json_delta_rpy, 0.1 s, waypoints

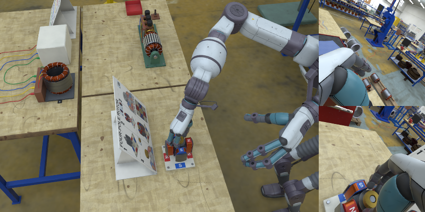R 797 28 156, 0 -2 -100, 73 68 -2, 44, tips 21 26 153, 34 90 154, 9 90 155. L 667 324 576, 81 -27 -52, -30 -95 3, 119, tips 21 14 152, 30 -130 154, 6 -130 154. Base. Camera 963 770 1267, -6 -65 -76, -100 10 0

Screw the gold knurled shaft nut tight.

{"right": {"position": {"x": 0.0, "y": 1.3, "z": -0.4}, "rotation": {"roll": 1.1, "pitch": 0.8, "yaw": 30.9}, "grip": 0.36, "thumb": {"thumb_x": 0.2, "thumb_y": -0.1, "thumb_z": 0.0}, "index": {"index_x": 0.0, "index_y": -0.2, "index_z": -0.1}, "middle": {"middle_x": 0.0, "middle_y": -1.6, "middle_z": -0.7}}, "left": {"position": {"x": 0.3, "y": 0.2, "z": 0.9}, "thumb": {"thumb_x": -0.1, "thumb_y": 0.0, "thumb_z": 0.0}}, "base": {"forward": 0.8, "left": 0.0, "turn_left": 0.0}}
